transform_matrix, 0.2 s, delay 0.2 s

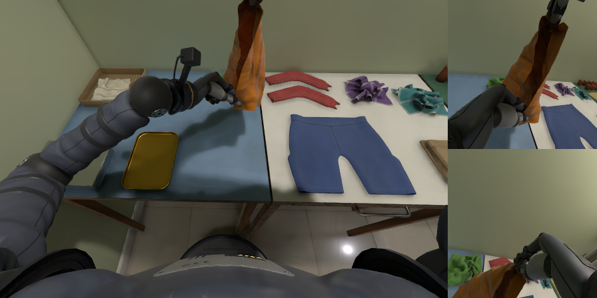R 559 -61 381, 37 -20 -91, 80 -43 42, 0, tips 15 38 126, 25 48 125, 7 50 126, -10 43 56, -22 42 51. L 485 -36 184, -1 -81 -58, -100 1 0, 0, tips 13 -41 126, 23 -49 125, 2 -49 126, -10 -43 56, -22 -42 51. Base. Head 0 57. Camera 120 0 515, 54 0 -84, 0 -100 0
right matrix: 0.469 0.802 0.369 0.559 0.883 -0.426 -0.198 -0.061 -0.001 0.419 -0.908 0.381; gripper: 0.000; thumb: 0.015 0.038 0.126; index: 0.025 0.048 0.125; middle: 0.007 0.050 0.126; ring: -0.010 0.043 0.056; little: -0.022 0.042 0.051
left matrix: -0.012 -1.000 -0.009 0.485 -0.583 0.014 -0.812 -0.036 0.812 -0.004 -0.583 0.184; gripper: 0.000; thumb: 0.013 -0.041 0.126; index: 0.023 -0.049 0.125; middle: 0.002 -0.049 0.126; ring: -0.010 -0.043 0.056; little: -0.022 -0.042 0.051
base: 0.000 0.000 0.000
head: -0.001 1.000

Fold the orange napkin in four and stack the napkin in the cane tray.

right matrix: 0.469 0.806 0.360 0.550 0.883 -0.429 -0.189 -0.066 0.002 0.407 -0.914 0.369; thumb: 0.017 0.061 0.118; index: 0.021 0.039 0.121; middle: 0.005 0.041 0.121; ring: -0.011 0.043 0.056; little: -0.021 0.041 0.051
left matrix: -0.117 -0.992 -0.048 0.482 -0.684 0.116 -0.720 -0.007 0.720 -0.052 -0.692 0.200; thumb: 0.017 -0.065 0.117; index: 0.021 -0.038 0.120; middle: 0.005 -0.037 0.119
